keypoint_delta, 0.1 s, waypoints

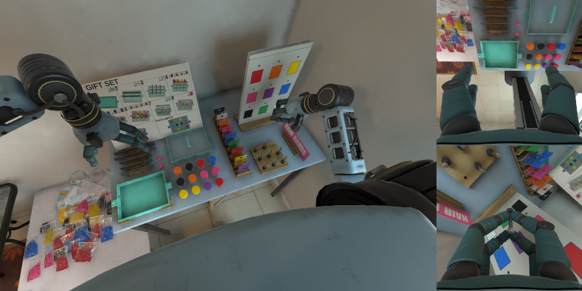R 232 528 446, -38 82 42, -85 -50 19, 0, tips 19 -6 131, 19 9 131, -19 5 130, -19 -5 130. L -264 412 224, 0 100 0, 95 0 32, 112, tips 19 66 131, 19 -66 131, -19 -66 131, -19 66 131. Base. Camera 724, 0 87 50, 100 0 0

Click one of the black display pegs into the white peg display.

R498476487474455550474439550t500520488i500470481m500474482r500526482 L499500500500500500500500500
